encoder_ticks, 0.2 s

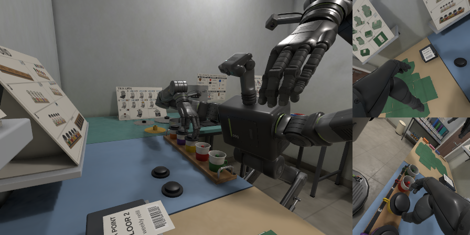R joints 123 55 -73 127 114 -68 -3, 403 -94 106, 0 2 -100, 18 98 2, 62, tips 15 8 124, 24 85 125, 6 85 125, -10 41 60, -21 39 54. L joints 153 56 -80 94 94 -103 39, 515 300 304, 0 -1 -100, -100 0 0, 96, tips 15 12 123, 21 -106 124, 4 -106 125, -13 -107 122, -28 -104 102. Torso joints 72. Base. Camera 861 443 327, -56 -80 -21, -82 57 3
3446,2671,1219,3495,3345,1270,2016,62,15,8,124,24,85,125,6,85,125,-10,41,60,-21,39,54,3794,2684,1133,3114,3117,873,2488,96,15,12,123,21,-106,124,4,-106,125,-13,-107,122,-28,-104,102,72,0,0,2048

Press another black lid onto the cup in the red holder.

3444,2611,1203,3408,3295,1270,2044,64,15,7,124,24,86,125,6,86,125,-10,41,64,-22,39,57,3793,2684,1133,3114,3117,873,2488,96,15,12,123,21,-106,124,4,-106,125,-13,-107,122,-28,-104,102,72,0,0,2048
